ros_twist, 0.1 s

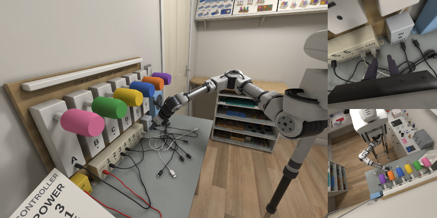R 864 -56 917, 61 -7 -79, -13 -99 -1, 28. Base. Camera 503 604 1391, 36 -83 -43, -92 -39 -2

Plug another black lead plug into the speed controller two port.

twist: {linear: {x: 0.006, y: -0.206, z: -0.051}, angular: {x: 0.00, y: 0.00, z: -0.14}}
gripper: {position: 0.028}
cmd_vel: {linear: {x: 0.000, y: 0.000}, angular: {z: 0.00}}
